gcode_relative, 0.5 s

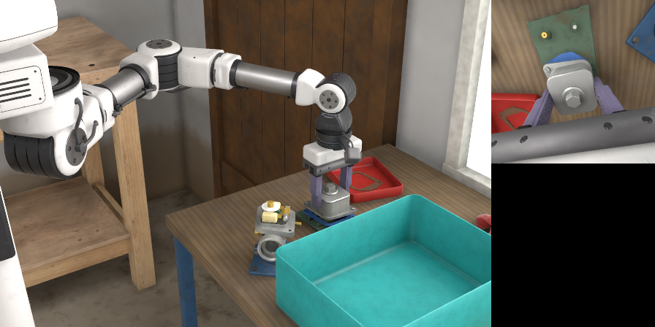R 760 -70 60, 0 1 -100, -100 0 0, 59. Base. Camera 25 -997 758, 44 76 -47, 86 -52 -3

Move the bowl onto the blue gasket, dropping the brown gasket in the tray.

G91 G1 X-0.9 Y0.0 Z-5.3 A-0.3 B0.4 C0.0 S49.6
